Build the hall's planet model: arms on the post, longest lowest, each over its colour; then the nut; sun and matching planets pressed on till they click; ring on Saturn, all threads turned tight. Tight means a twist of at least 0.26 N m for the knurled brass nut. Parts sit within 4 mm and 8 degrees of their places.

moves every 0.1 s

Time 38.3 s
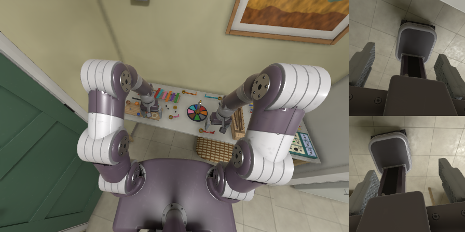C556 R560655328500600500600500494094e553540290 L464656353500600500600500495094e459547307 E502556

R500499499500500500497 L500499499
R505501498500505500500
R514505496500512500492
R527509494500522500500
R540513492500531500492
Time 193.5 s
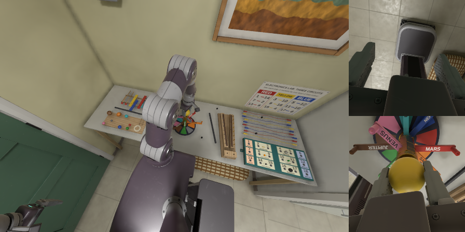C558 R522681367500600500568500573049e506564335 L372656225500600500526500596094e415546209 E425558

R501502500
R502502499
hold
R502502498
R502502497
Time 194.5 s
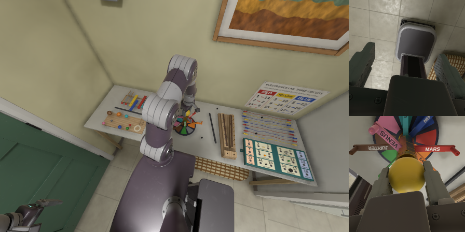C558 R522681366500600501569499573049e507564334 L372656224500600500526500596094e415546209 E425558

R499502495
R499502495499499500500
R498502496
R498502497
R498502498
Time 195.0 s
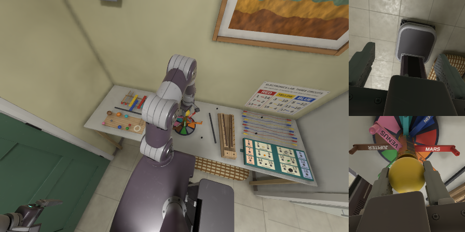C558 R522681366501600501568499573049e506564334 L372655224500600500526500596094e414546209 E425558

hold
R498502499
R499502500
R499502501
hold
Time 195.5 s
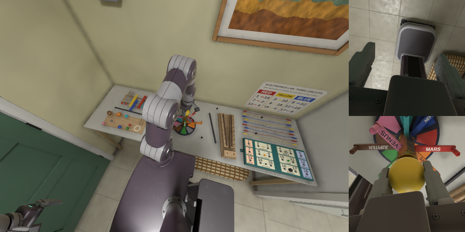C558 R522681367501600500568500573049e506564335 L372655225500600500526500596094e414546209 E425558

R501502501
hold
R502502501
R502503501
R503502500
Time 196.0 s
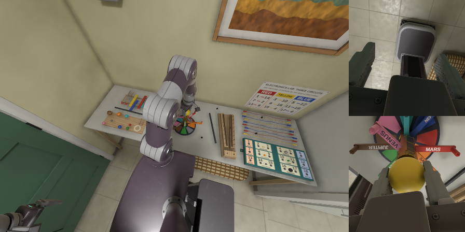C558 R522681367500600499568501573049e507565336 L372656225500600500526500596094e415546210 E425558

R504502500
R504502499
R505502499
R505502498
R505502497
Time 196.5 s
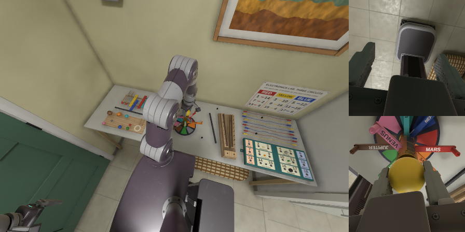C558 R523681367499600500568501573049e508565335 L372656225500600500526500596094e415546209 E425558

R504502496
R503502497
R501502497
R499502498
R498502499
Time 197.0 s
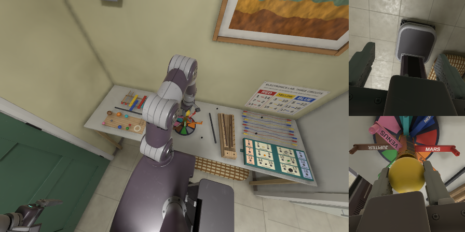C558 R522681366500600500568500573049e507564335 L372655224500600500526500596094e415546209 E425558

R498502499
R498502499
hold
hold
hold
hold
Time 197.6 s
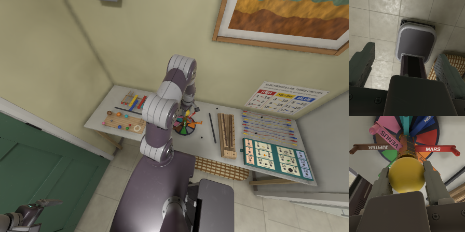C558 R521681367501600500568500573049e506564335 L372655225500600500526500596094e414546209 E425558

R497502498
R497502497
R496502497
R495502497
R494502497
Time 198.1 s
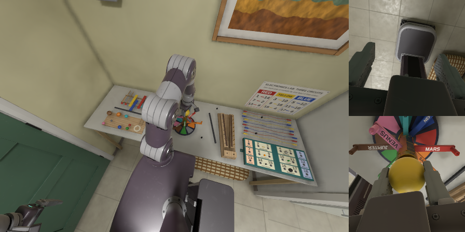C558 R521681367501600500568499573049e505564335 L372655225500600500526500596094e414546209 E425558

R493502497
R494503497499500501500
R497503497499500500500
R498504497499500499500
R499504497499500498500
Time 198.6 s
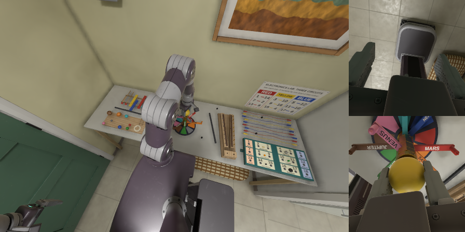C558 R522681367504600500568497573049e505564335 L372656225500600500526500597094e414546209 E425558

R499504497499500498500
R499504497499500499500
R499503497
R500503497
hold
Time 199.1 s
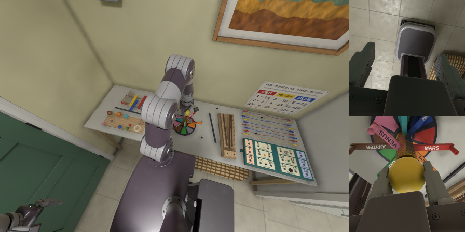C558 R522681367505600500568497573049e505564335 L372656225500600500526500596094e415546209 E425558

R501504498
R500499499500500500500
hold
hold
hold
hold
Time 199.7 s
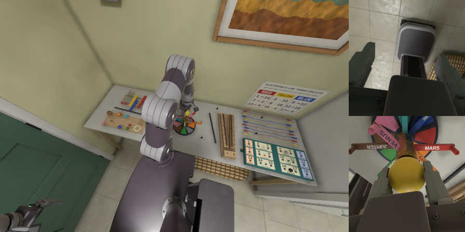C558 R521681366504600499568498573049e504564335 L372655224500600500526500596094e414546209 E425558

R500499499501500499516
hold
hold
hold
R501496499
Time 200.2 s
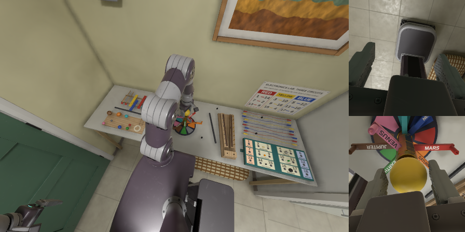C558 R522681366505600500568497573065e505564335 L372655224500600500526500596094e415546209 E425558

R500487499
R499476499
R497466499500499500500
R493466501500498500505
R483478506499495500500
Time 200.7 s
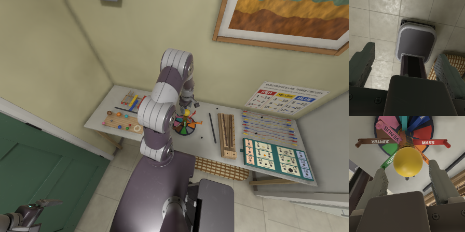C558 R521670367505600500567496574065e501555329 L372655224500600500526500596094e414546209 E425558

R472494511499491501511
R460508516499487501500
R451516518499485501506
R445519514500483501500
R441519508500483501500
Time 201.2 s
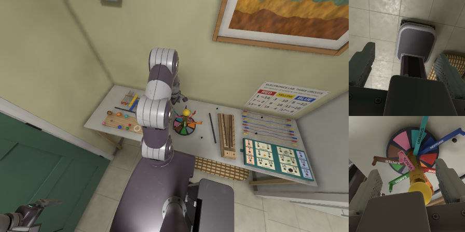C558 R502671374505600499550498586084e490559335 L372655224500600500526500596094e414546209 E425558

R440518501500483501500
R440518495500484502500
R440518492500484502500
R440518489500485502503
R440518487500485502500
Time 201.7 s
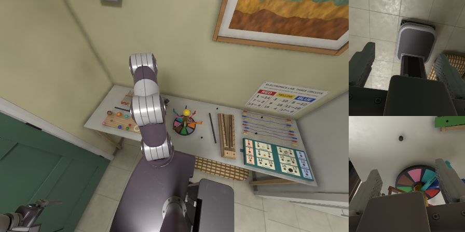C558 R467682374504600500520499598088e471565340 L372656224500600500526500597094e415546209 E425558

R441517486500485502500
R441517486500485502500
R440517487500485502500
R440517487500485501500
R441517488500484501500
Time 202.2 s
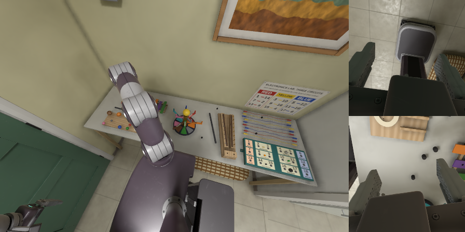C558 R435692368504600500492500600087e450574338 L372656224500600500526500596094e415546209 E425558

R441518490500484502500
R440518491499484502500
R440518493499484502500
R442517495500484502500
R446516496500485502500
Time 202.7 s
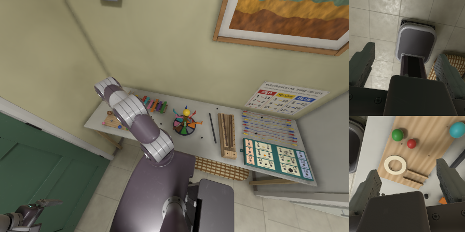C558 R403702365503600500463501593087e432590335 L372656224500600500526500596094e415546209 E425558

R455514497500488502500
R468510498501491502500
R480506498501494502500
hold
R498499500
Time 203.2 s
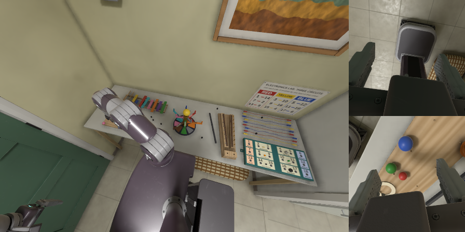C558 R388707364502600501450500586087e425600332 L373656224500600500526500596094e416546209 E425558

hold
R501499499500500500500
R501500499
hold
hold
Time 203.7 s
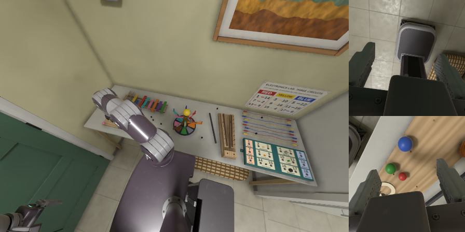C558 R388707365501600501450500586087e425601333 L373656224500600500526500596094e415546209 E425558

R498507498500500501482
R494516496500500501460
R491526494500500501471
R491533493500500501495
R494532495
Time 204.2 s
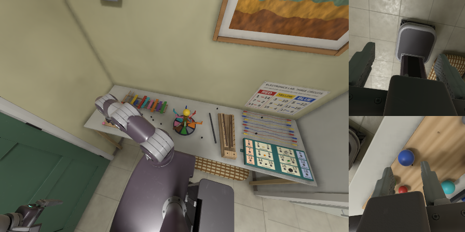C558 R385716363501600500450500586042e423611332 L373656224500600500526500596094e415546209 E425558

R498527498
R501520499
R502513499
R501506499
hold
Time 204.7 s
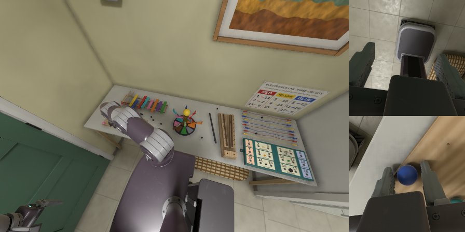C558 R384728362500600500450500586042e423622331 L373656224500600500526500596094e415546209 E425558

hold
hold
R501499499500500500460
R501499499500500500460
R501499499500500500471
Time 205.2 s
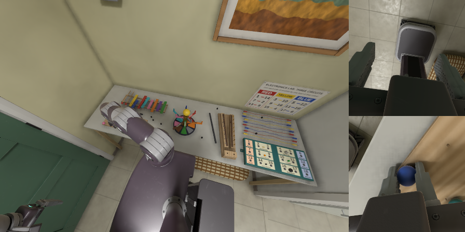C558 R384728363500600500450500586026e423622331 L373656224500600500526500596094e415546209 E425558

hold
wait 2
R501493499
R501484499
R502473500
R507464501
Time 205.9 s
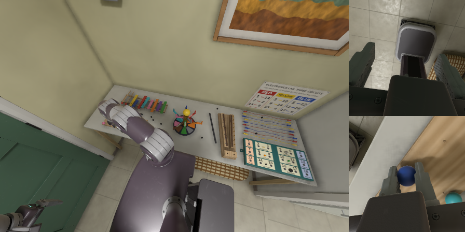C558 R384722362500600501450499586026e423615332 L373656224500600500526500596094e416546209 E425558

R518463505
R534468510
R547475515
R555479517
R558482518
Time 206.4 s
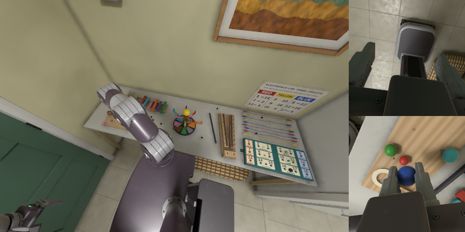C558 R403707368499600500450499586026e432595337 L373656224500600500526500596094e415546209 E425558

R559485519500499499500
R560488519
R561491519
R562494518
R562497519
